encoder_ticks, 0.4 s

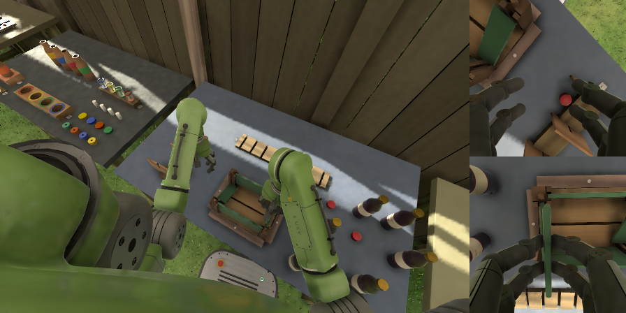R joints -34 -47 84 76 116 152 71, 331 -34 167, 0 -3 -100, 19 98 -3, 2, tips 19 -8 146, 18 9 146, -18 9 146, -18 -9 146. L joints 10 -38 86 60 65 -157 -4, 387 260 151, -15 2 -99, -47 88 9, 56, tips 18 36 147, 18 -36 146, -18 -36 147, -18 36 147. Torso joints 773. Base. Camera 97 22 804, 49 16 -85, 32 -95 0
1659,1516,2999,2918,3362,3772,2860,2,19,-8,146,18,9,146,-18,9,146,-18,-9,146,2156,1617,3024,2732,2790,260,2004,56,18,36,147,18,-36,146,-18,-36,147,-18,36,147,773,0,0,2048

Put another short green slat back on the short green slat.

1659,1510,3014,2913,3356,3780,2854,0,19,13,134,18,-22,127,-18,-21,128,-18,23,126,2058,1611,3010,2771,2839,232,1935,56,18,36,147,18,-35,147,-18,-36,147,-18,37,147,768,0,0,2048
